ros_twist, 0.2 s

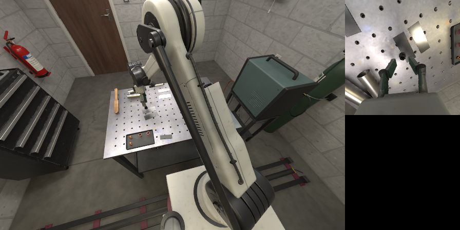R 658 246 51, -23 -2 -97, -95 20 22, 37. Camera 52 183 671, 58 -14 -80, -23 -97 0

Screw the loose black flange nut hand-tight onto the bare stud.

twist: {linear: {x: -0.011, y: 0.002, z: -0.049}, angular: {x: 0.00, y: 0.00, z: 0.04}}
gripper: {position: 0.032}
